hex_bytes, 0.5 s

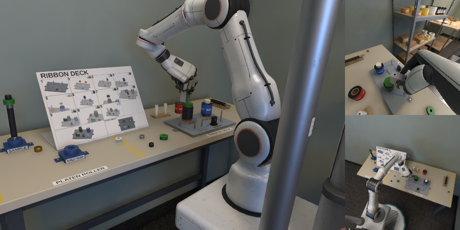R 75 271 1169, 14 88 45, 95 1 -32, 9, tips 23 45 176, 23 86 178, 9 64 89, -14 61 79, -31 59 72. Base. Camera 450, 2 32 95, 100 -5 0

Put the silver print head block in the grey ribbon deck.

731A5081A5FC7FCBC7FFF800800800800800800800800800800800800800800800800800800
